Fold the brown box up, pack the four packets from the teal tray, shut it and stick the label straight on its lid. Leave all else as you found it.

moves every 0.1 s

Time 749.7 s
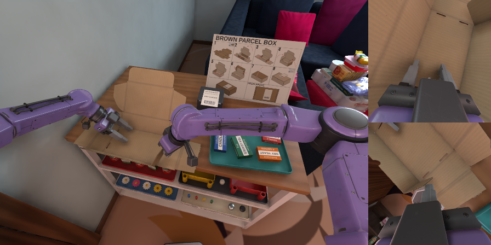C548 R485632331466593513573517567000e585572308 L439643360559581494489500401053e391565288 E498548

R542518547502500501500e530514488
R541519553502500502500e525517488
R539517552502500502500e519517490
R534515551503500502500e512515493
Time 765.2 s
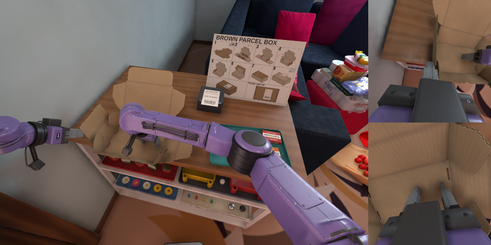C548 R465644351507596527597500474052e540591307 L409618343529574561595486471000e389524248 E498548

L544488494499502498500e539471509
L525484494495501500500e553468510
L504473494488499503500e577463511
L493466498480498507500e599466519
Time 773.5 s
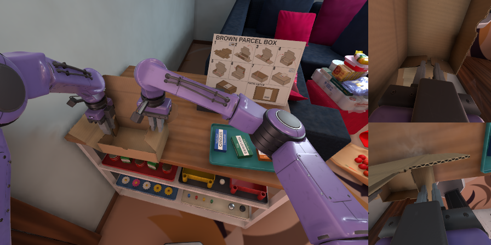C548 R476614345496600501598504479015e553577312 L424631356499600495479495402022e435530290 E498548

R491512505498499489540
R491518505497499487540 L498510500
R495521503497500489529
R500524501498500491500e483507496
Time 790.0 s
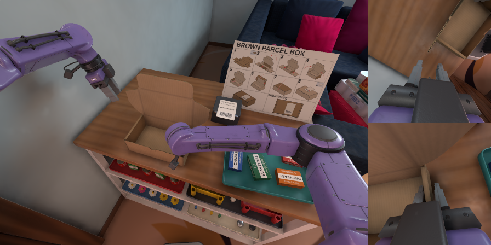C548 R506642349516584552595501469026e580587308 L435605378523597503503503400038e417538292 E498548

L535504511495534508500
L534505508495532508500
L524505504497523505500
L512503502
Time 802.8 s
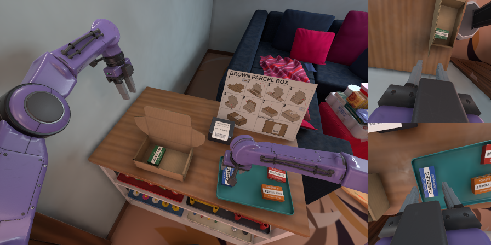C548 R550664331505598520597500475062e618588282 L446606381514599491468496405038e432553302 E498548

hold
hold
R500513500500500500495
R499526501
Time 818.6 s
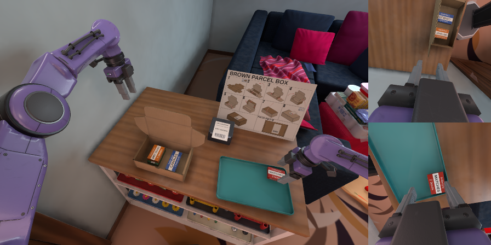C548 R601665327480598507533500594074e633578249 L446606381514599491468496405038e432553302 E498548

hold
hold
hold
hold
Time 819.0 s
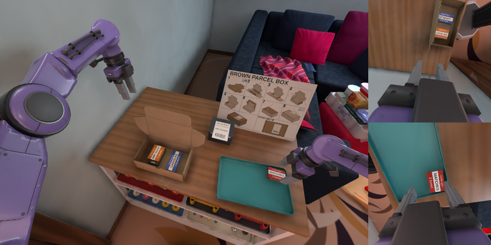C548 R602665327480598506532500595074e634578248 L446606381514599491468496405038e432553302 E498548

hold
R503513509500500500460
R506525518500500500460
R505532517500500500460
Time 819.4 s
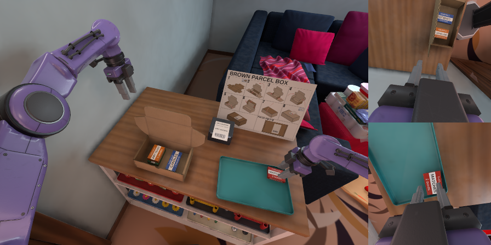C548 R603668329480598506532500595035e633580252 L446606381514599491468496405038e432553302 E498548

R503529510500500500466
R501521503
R500513499
R499506494
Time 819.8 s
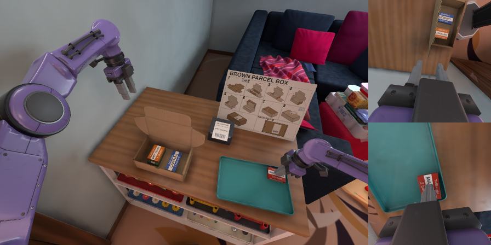C548 R604677332480598506532501595000e631582257 L446606381514599491468496405038e432553302 E498548

R497502490
R495501486
R495501485
R496501489
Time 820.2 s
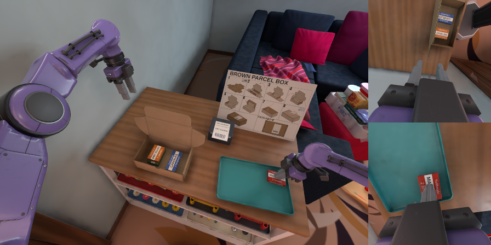C548 R602677327480598507532500595000e632581254 L446606381514599491468496405038e432553302 E498548

R498500494
R500494498
R501487500500500500540
R501478501500500500540
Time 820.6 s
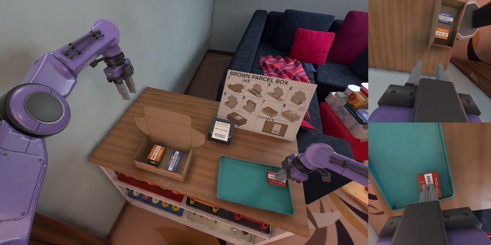C548 R602674326480598507532500595019e632580252 L446606381514599491468496405038e432553302 E498548

R499475501500499500540
R500481500500499500539
hold
R500498500499500500500
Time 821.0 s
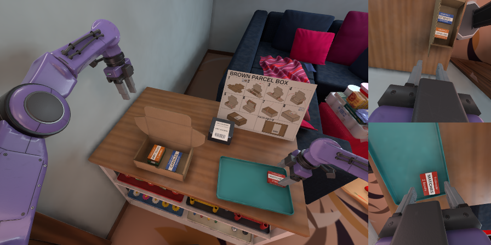C548 R602669327480598507531500595073e633579250 L446606381514599491468496405038e432553302 E498548

hold
hold
hold
hold
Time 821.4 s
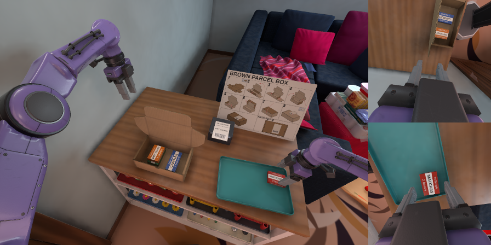C548 R602669327480598506531501595073e633579250 L446606381514599491468496405038e432553302 E498548

hold
R500505500500500500494
R500511500
R500520499500501500500
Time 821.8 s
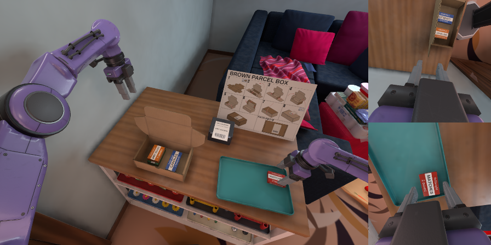C548 R602671327480598506531501595067e633579251 L446606381514599491468496405038e432553302 E498548

R500526499
R501526499
R500521500
R500512500
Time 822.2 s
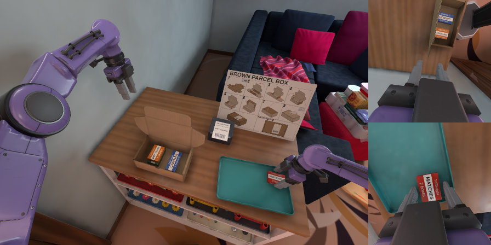C548 R602679326480598506532501595067e632581254 L446606381514599491468496405038e432553302 E498548

hold
hold
hold
R500500499500500500470
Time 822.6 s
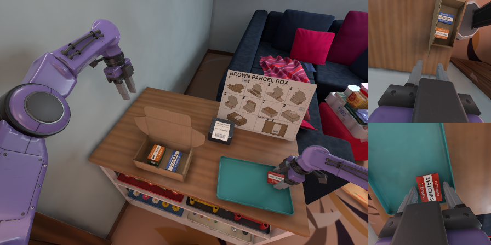C548 R602680327480598506532501595065e632582254 L446606381514599491468496405038e432553302 E498548

hold
hold
R500500500
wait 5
R500500501
hold
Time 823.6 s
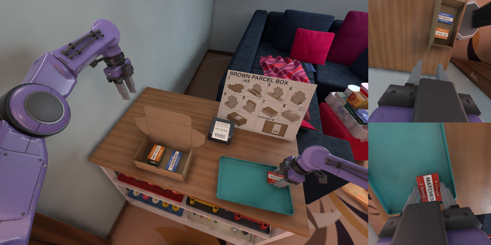C548 R602680327480598506532501595051e632582254 L446606381514599491468496405038e432553302 E498548

hold
hold
R499491500
R499480500
R494458500
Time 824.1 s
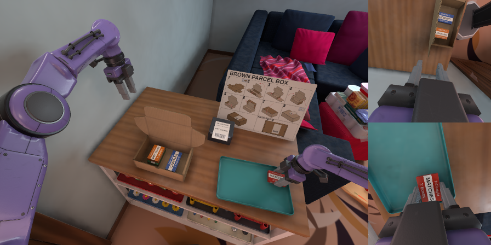C548 R602677327480598506532501595051e632581253 L446606381514599491468496405038e432553302 E498548

R487443500500501500500
R469440501500506500500
R452450502500513500500
R436470503499522500500
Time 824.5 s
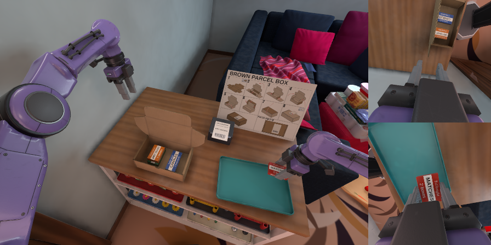C548 R594659327481598508538500592051e633578249 L446606381514599491468496405038e432553302 E498548

R427485505500530500500e494508526
R423496505500535500500e490515537
R422499504500537500500
R422499503500537501500
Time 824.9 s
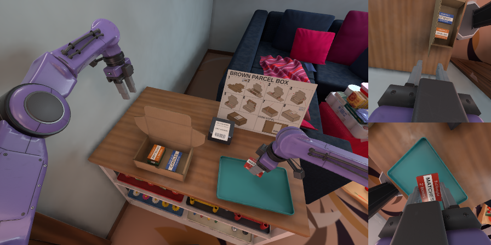C548 R571655328485598513566500575051e630581260 L446606381514599491468496405038e432553302 E498548

R422499504500537501500
R422499504501537501500e462518563
R423499506501537500500e452519565
R423499509500537500500e442517564
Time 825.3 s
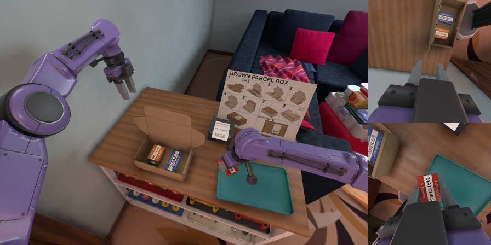C548 R541655330493598519594500534051e618588282 L446606381514599491468496405038e432553302 E498548

R424499514500537500500e432511562
R425499520500537500500e425505556
R427500525501536500500e421501547
R428499529501531501500e420499537
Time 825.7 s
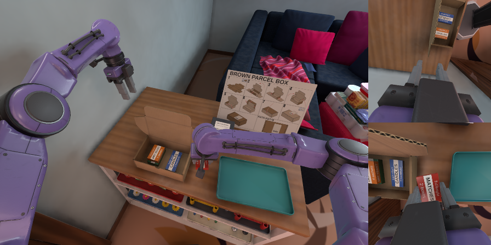C548 R515655336503598520600499491051e593591302 L446606381514599491468496405038e432553302 E498548

R430502531501524501500e421501526
R436513529501515501500e427508515
R446526525e437515505
R466535516e459520498
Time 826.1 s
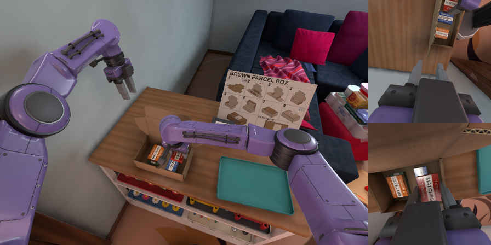C548 R494657345508598518595499469051e567593309 L446606381514599491468496405038e432553302 E498548

R484535509e479519495
R498535502e493518495
R502534500e496516495
R503528500e497513496
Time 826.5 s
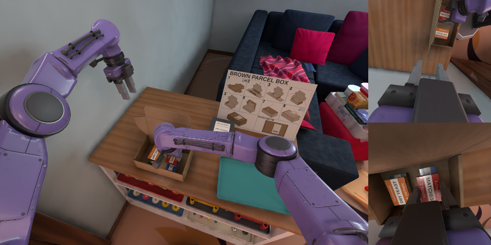C548 R488671348507598519595499468051e560599307 L446606381514599491468496405038e432553302 E498548

R501520500
R500510500
R500505500500500500512
hold
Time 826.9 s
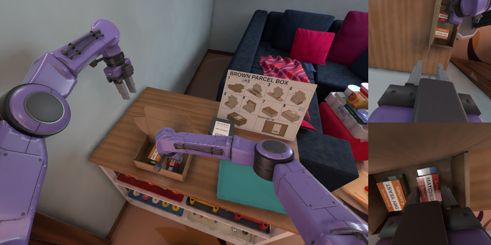C548 R488675348507598520595500468053e559601306 L446606381514599491468496405038e432553302 E498548

hold
hold
hold
hold
hold
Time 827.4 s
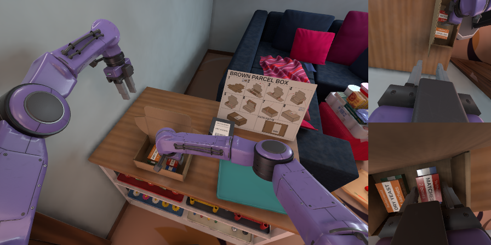C548 R488676348507598519595500468063e559601306 L446606381514599491468496405038e432553302 E498548

R500487500
R500474500
R499458498e509481506
R501451496500498500495e512480506
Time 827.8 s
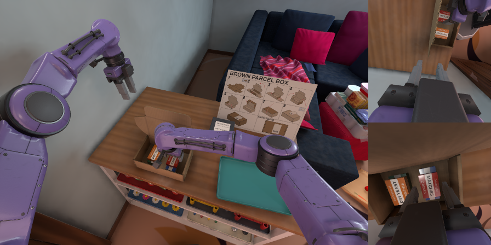C548 R488667348507598519595500468059e561597308 L446606381514599491468496405038e432553302 E498548

R512451495502486502500e530482504
R525455495505472503496e551485499
R535460495507462505500e566490492
R538463495507458505496e568493485
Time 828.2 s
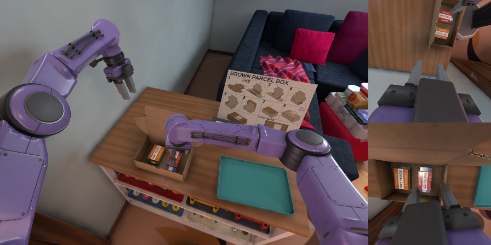C548 R496651346495597526600505500050e576592308 L446606381514599491468496405038e432553302 E498548

R539463496507458505500e566494479
R538464497507458505495e563494474
R537466498507458505500e559495470
R537470500508458505496e552496468 L500502500
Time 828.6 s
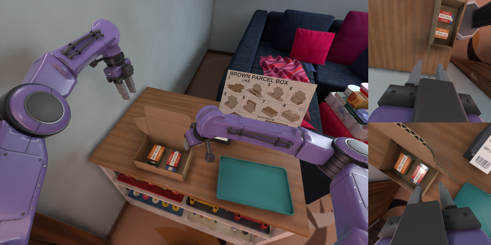C548 R509639345476593527587509549041e598590300 L446606381514599491468496405038e432553302 E498548

R537477506508458505500e542500469 L501515500
R537486512508458505495e533502472 L502530499
R535498520507458505500e522507478 L501543499
R532506524507460505500e512509486 L500546499
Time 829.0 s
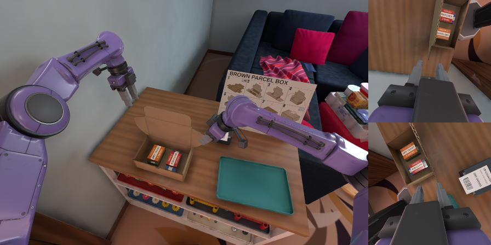C548 R521634350458589518551507586036e610590290 L446616381514599491468496405038e431554302 E498548

R521508519505472503500 L500547500
R511505510503485502500 L501543499
L501529499
L500514499
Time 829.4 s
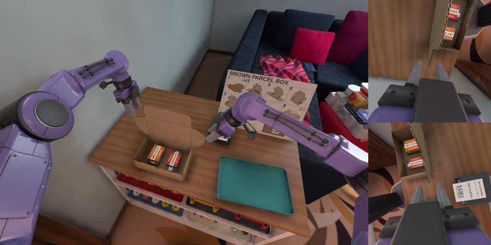C548 R525636353453587512534505594036e612592288 L447629380514599491468496405038e431558303 E498548

hold
hold
hold
R492513501501502499500 L501514497501499500500
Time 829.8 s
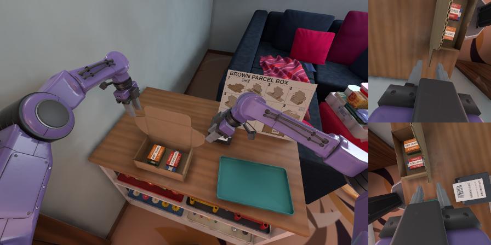C548 R525636353453587513534505594036e612592288 L446630380514599491468496405038e431559303 E498548

R485524502502504499500 L502528495501498500500
R481532503 L503537494501498500500
R484529504501503500486e488515505 L503533496501499500484
R490519504500501500500 L503521498
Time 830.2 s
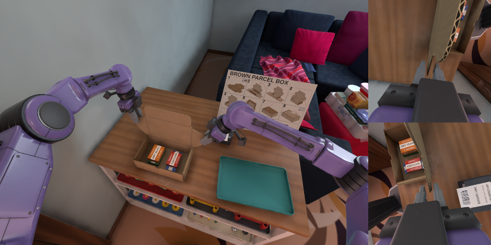C548 R520646354454588516538503593022e609596290 L448641378514599493470497405022e430560303 E498548

R496510501 L502510499
hold
R500500499501500500478 L500499499500500500478
L500499500
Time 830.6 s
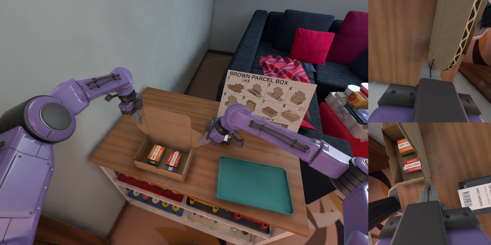C548 R519648355454588516538503593006e607597290 L448643378514599493470497405006e430561304 E498548

hold
hold
R499499499500501500500 L500499499500498500500
R498499496501509500500 L499499496501490500500
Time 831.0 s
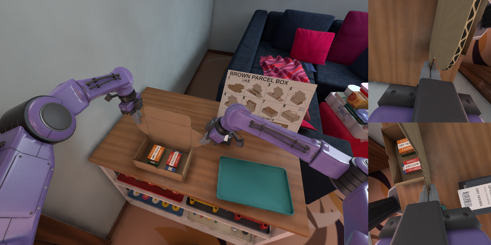C548 R519648354455588517538502592006e607597290 L448643378514599493471497404006e430561303 E498548

R496499491501519499500 L498499492502480499500
R492500486503530498500e504499497 L498499486504469499500
R488501483505538498500e499503500 L499500482505460498500
R484503481508544498500e489510506 L500501477507454495500
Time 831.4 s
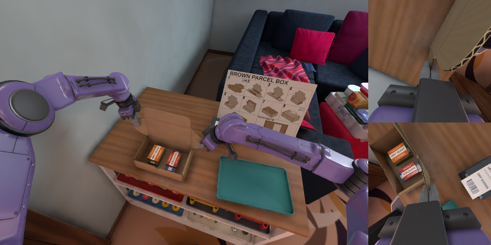C548 R517648351463587532564499577006e609597289 L447643375516599502501502400006e427550300 E498548

R480505480512548499500e474517514 L502503475509450493500
R478506482514550500500e461525519 L504504474510449491500
R476507485514550502500e448532520 L506505476509448490500
R476507491514549505500e438537517 L509506478508449488500
